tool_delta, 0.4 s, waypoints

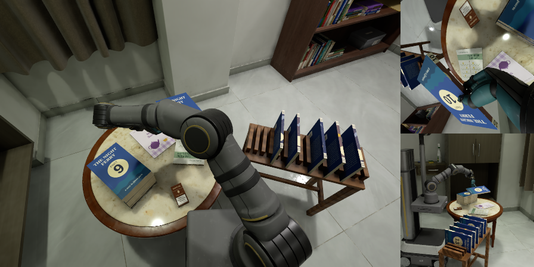R -105 514 443, 83 7 55, -6 100 -4, 6, tips 13 29 104, 19 47 105, 5 47 105. Base. Camera 1233, 0 80 60, 100 0 0

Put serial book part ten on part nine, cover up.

R500500499500500500494t502521491i499491496m500492496 B473558586
